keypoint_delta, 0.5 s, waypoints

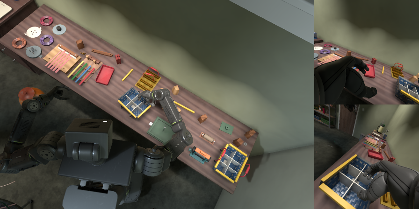R 22 1235 493, -19 96 -22, -77 -1 64, 38, tips 12 14 105, 20 64 105, 5 65 106, -8 34 55, -18 32 50. L -427 1105 472, 81 58 10, 11 1 -99, 46, tips 12 -10 104, 20 -69 105, 5 -69 105, -8 -34 55, -18 -33 50. Base. Camera 1370, 9 93 36, 100 -10 0

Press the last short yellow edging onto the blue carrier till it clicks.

R496502505497499503504500497t500500499i500500500m500500500r500500500l500500500 L495504506501499504502500495t500501500i500500500m500500500r500500500l499500499 B592591503
